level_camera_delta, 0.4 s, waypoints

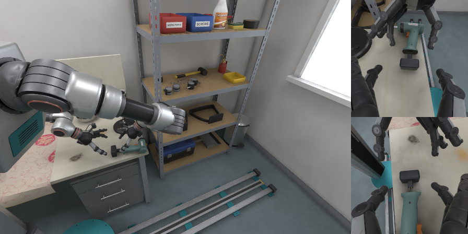R -309 719 692, -69 69 -20, -29 0 96, 96, tips 0 -57 145, 23 103 129, 0 56 147, -23 103 129. L -397 705 668, 67 71 21, 30 0 -95, 120, tips 0 70 145, 23 -103 129, 0 -68 147, -23 -102 130. Base. Camera 798, 2 60 80, 100 -3 0

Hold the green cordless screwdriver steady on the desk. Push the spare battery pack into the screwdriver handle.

R560487514505498482501t500500500i500500501m500500500r500500501 L521495507500500500501t500500500i500500500m500500500r500499499 B500500500
